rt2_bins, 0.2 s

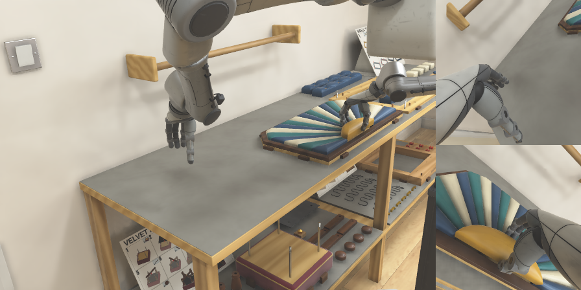R 334 -287 872, 7 -1 -100, 100 0 7, 52, tips 13 15 134, 25 83 135, 7 84 135, -11 83 131. L 480 399 973, 0 0 -100, -91 42 0, 104, tips 9 10 133, 25 -112 135, 6 -113 135, -11 -113 131. Base. Camera -320 1059 1403, 66 -65 -38, -72 -69 -7

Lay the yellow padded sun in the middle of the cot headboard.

0 126 127 126 129 110 128 164 128 128 128 128 128 129 128 129 129 128 128 128 128 128 128 128 128 128 0 128 128 128 128 128 128 128 128 128 128 128 128 128 128 128
